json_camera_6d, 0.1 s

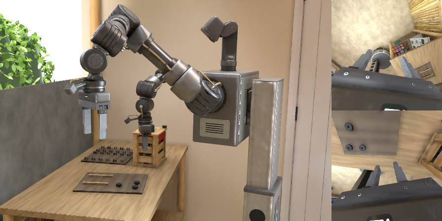R -102 181 1855, -1 99 15, -20 -15 97, 38. L -210 63 1120, -1 99 15, -62 -12 77, 80. Base. Camera 618, 2 -99 -15
{"right": {"position": [-0.102, 0.181, 1.855], "rotation": [-0.981, 0.017, -0.196, -0.196, -0.149, 0.969], "gripper": 0.038}, "left": {"position": [-0.210, 0.063, 1.120], "rotation": [-0.784, 0.081, -0.616, -0.621, -0.124, 0.774], "gripper": 0.080}, "base": [0.000, 0.000, 0.000]}

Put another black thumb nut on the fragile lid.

{"right": {"position": [-0.115, 0.219, 1.815], "rotation": [-0.969, 0.025, -0.246, -0.247, -0.148, 0.958], "gripper": 0.038}, "left": {"position": [-0.210, 0.064, 1.120], "rotation": [-0.784, 0.082, -0.616, -0.621, -0.125, 0.774], "gripper": 0.080}, "base": [0.000, 0.000, 0.000]}
